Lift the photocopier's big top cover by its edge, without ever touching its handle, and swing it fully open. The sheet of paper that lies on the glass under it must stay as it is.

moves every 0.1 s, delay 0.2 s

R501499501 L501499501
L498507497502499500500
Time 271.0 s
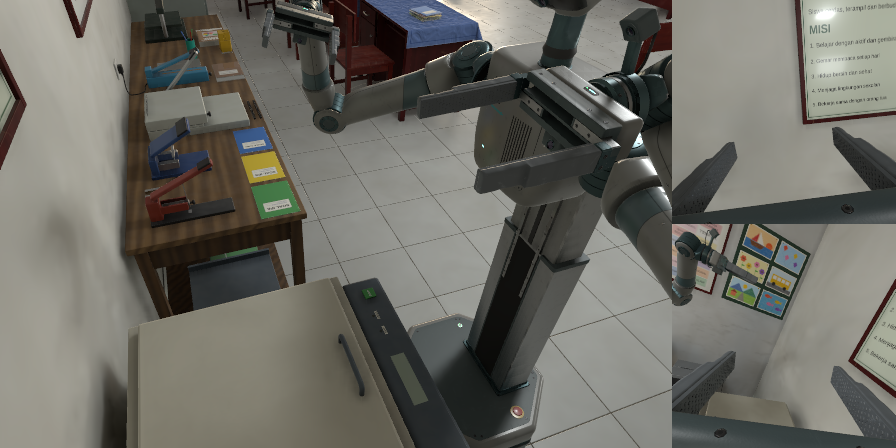C541 R481581480499507400403474499128e498658564 L527559352404507474474494596128e624614319

L493519491507497499500
L488535483512495499500
L485548477516492498500
L484558475518491498500
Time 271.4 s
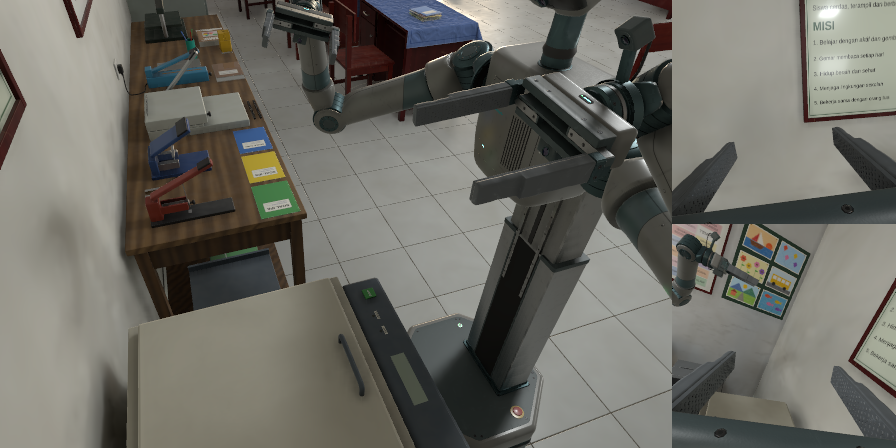C541 R481581480499507400403474499128e498658564 L525564349404509472471489595128e626616319

L485563475519491498500
L486566478520491498500
L488567480520490498500e511521502
L490569483520490497500e508521502
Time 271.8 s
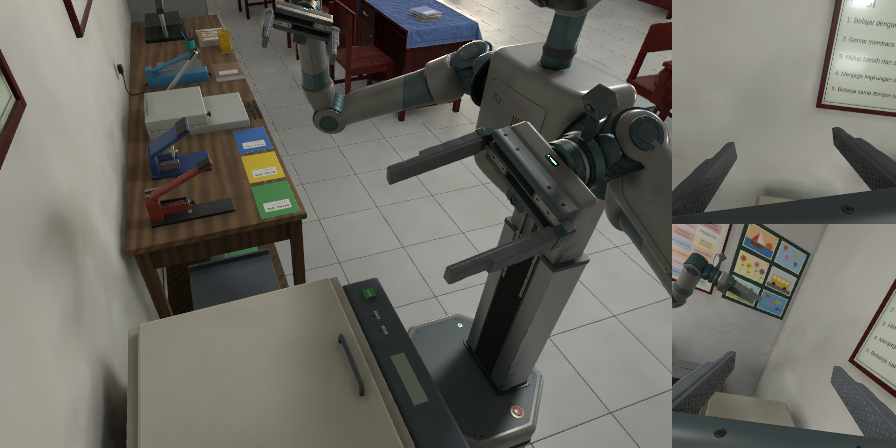C541 R481581479499507400403474499128e497658564 L520581341407517466463472589128e631621319

L492570486520490497500e507522502
L495571489520491497500e509521503
L498571493520490498500e507521503
L500572496520490498500e505521504
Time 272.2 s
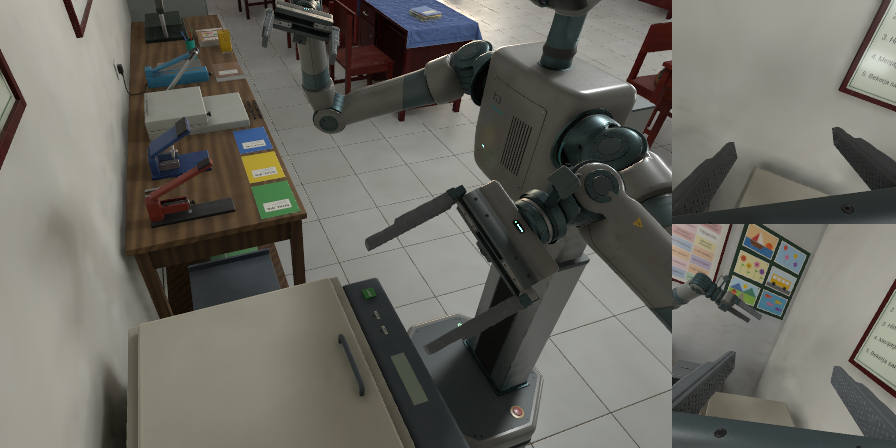C541 R481581480499507400403474499128e497658564 L516607335413529461452452573128e637628320

R502499502 L502572499520490497500e506522503
L504572503520491497500e504523505
L506572506520491497500
L508572509520491497500
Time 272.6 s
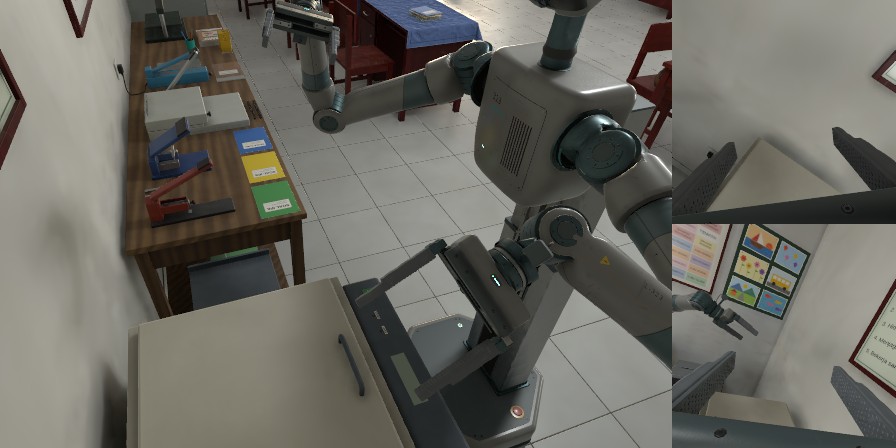C541 R481581480499507400403474499128e497658564 L516631334418541460443439555128e640634321

L509571511520490497500
L511570514520490497500
L512570517520490498500
L514569519520491498500
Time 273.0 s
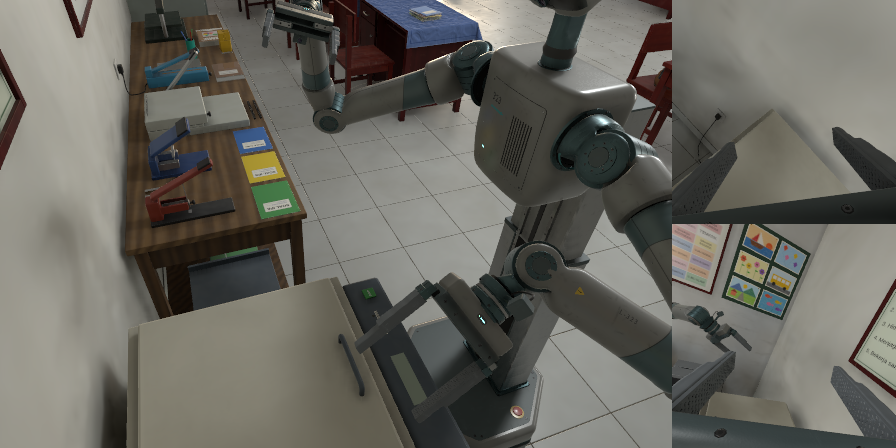C541 R481581480499507400403474499128e498658564 L518655337423552462436430533128e642642323

L515569521520491498500e507536514
L516567523520491497500
L516567525520490497500
L516564526519491497500
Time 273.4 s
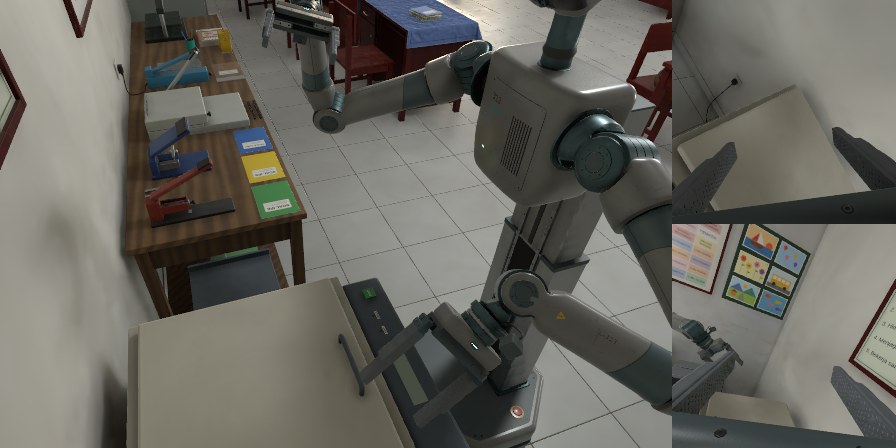C541 R481581480499507400403474499128e498658564 L522679343428562468432427509128e645653327

L517561527519491498500
L516553526517492498500
L514544523514493498500
L510530516510495498500
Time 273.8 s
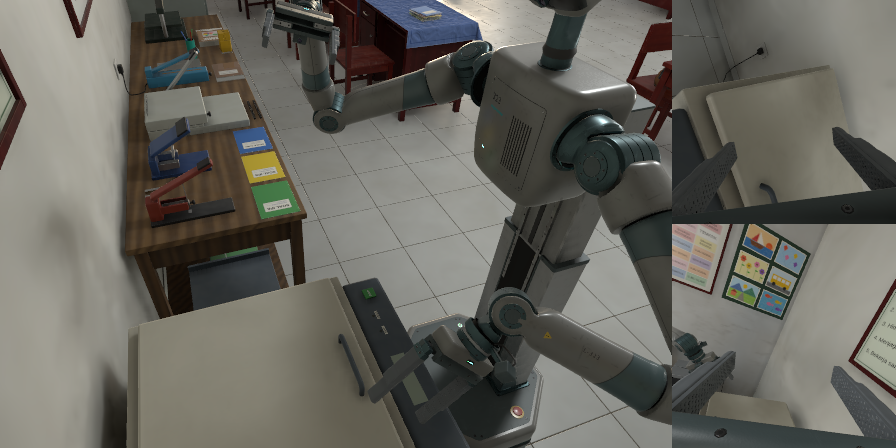C541 R481581480499507400403474499128e497658564 L527699351433570475431429486128e649664333

L505516509
hold
hold
L501499501
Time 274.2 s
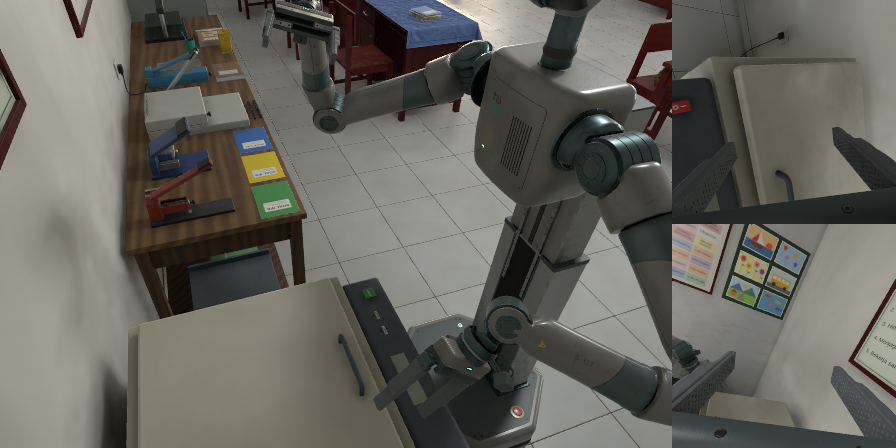C541 R481581480499507400403474499128e497658564 L530707355435573478430432477128e650668335

hold
hold
hold
L502498501
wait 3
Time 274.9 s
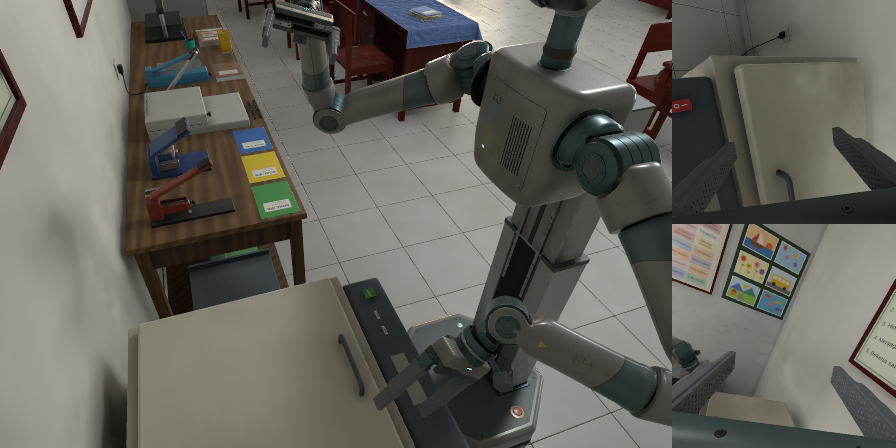C541 R481581480499507400403474499128e497658564 L530707355436573479430432477128e650668335

L500501500
L492511497
L483523493
L476532490
L474533489
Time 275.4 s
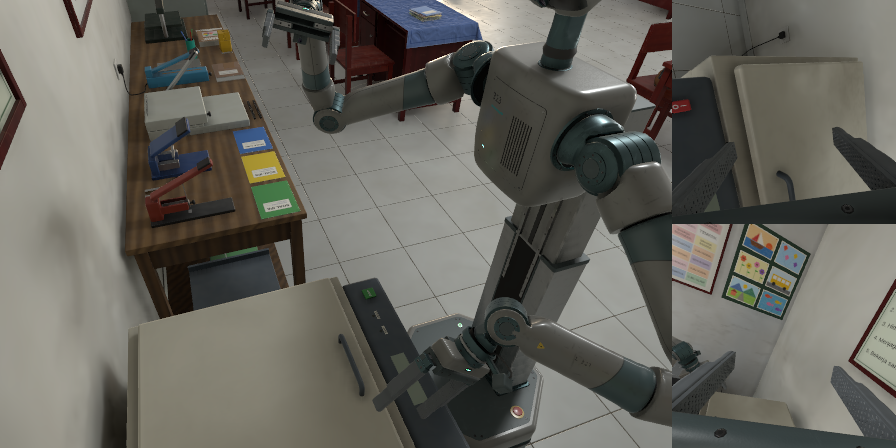C541 R481581480499507400403474499128e497658564 L528710354436573478430432477128e649670336

L476525490e483523513
L478514492e482517510
L480504493
L481498494
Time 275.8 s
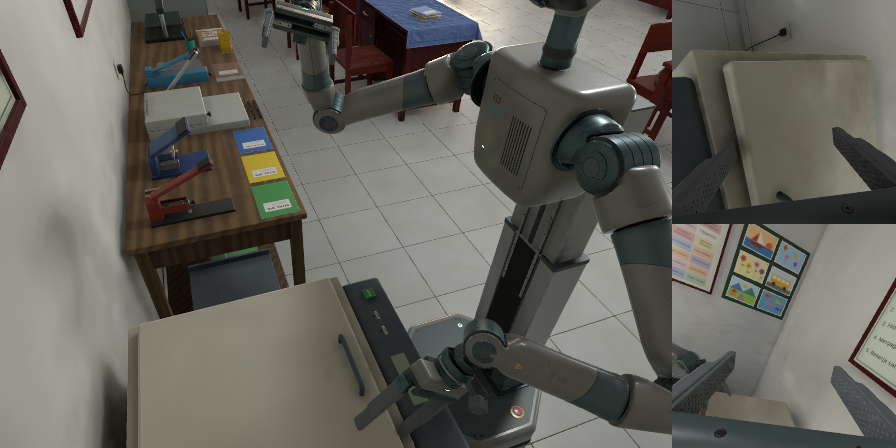C541 R481581480499507400403474499128e497658564 L520719351436574479430432477128e645676339

L481490493
R497501499 L481482493
R496501499 L481472494
L482462494
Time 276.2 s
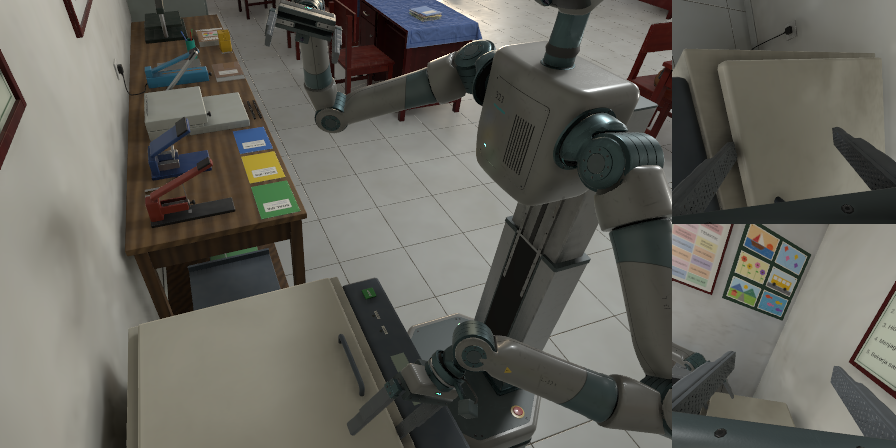C541 R482581480499507400403474499128e498658564 L518720351440578480426437476128e638677340

L481458494
R499500503 L481459494
L481468494
hold
